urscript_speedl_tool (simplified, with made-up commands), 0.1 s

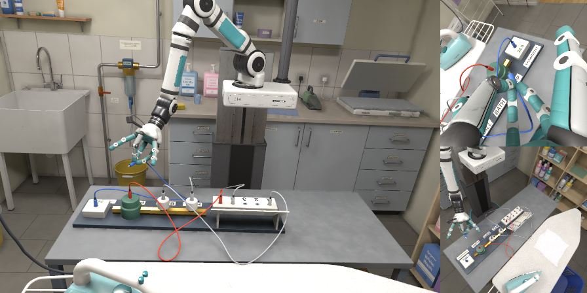R -287 546 1076, -37 67 -64, 29 74 61, 4, tips 0 -6 144, 98 -32 141, 9 7 145, -9 8 146, -98 -32 140. Base. Camera 706, 2 40 92, 100 -6 0

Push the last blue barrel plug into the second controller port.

speedl(in_tool([-0.163, -0.066, -0.126, -0.24, -0.28, -0.72]), a=5)
rq_move(255)
set_thumb([0.000, 0.000, 0.000])
set_index([0.000, 0.000, 0.000])
set_middle([0.000, 0.000, 0.000])
set_ring([0.000, 0.000, 0.000])
set_little([0.000, 0.000, 0.000])
set_base([0.000, 0.000, 0.00])
